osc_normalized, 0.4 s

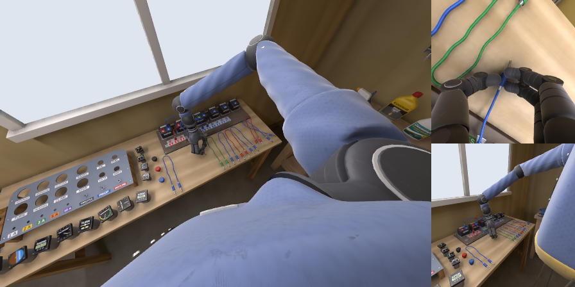R 614 -148 11, -33 -13 -94, -65 75 13, 4, tips 0 -15 159, 15 11 161, -15 13 161. Base. Head -24 57. Camera 123 -33 861, 50 -22 -84, -40 -92 0

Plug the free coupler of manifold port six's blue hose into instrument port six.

[-0.005, -0.001, -0.014, 0.000, 0.000, 0.000, 1.00, 0.000, 0.044, -0.021, 0.000, 0.000, -0.015, 0.000, -0.035, -0.015, 0.000, 0.000, 0.000, 0.000, 0.000]
